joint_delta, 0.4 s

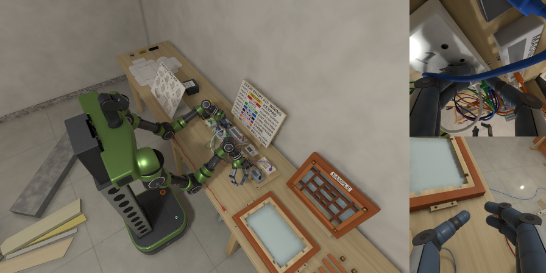R joints 2 27 113 -45 -110 144, 504 -399 163, -42 -64 -64, -91 29 30, 22, tips 0 -20 145, 12 18 146, -12 19 146. L joints -1 35 78 55 -69 160, 714 33 69, -1 -64 -77, 82 -44 36, 21, tips 0 20 146, 12 -18 146, -12 -19 147. Torso joints 488. Base. Camera 20 -798 1360, 33 52 -79, 85 -53 0

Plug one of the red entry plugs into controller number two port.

R500500501500500500499i500500499m500500500 L514485586478470521501t500501500i500497501m500499500 B500500500
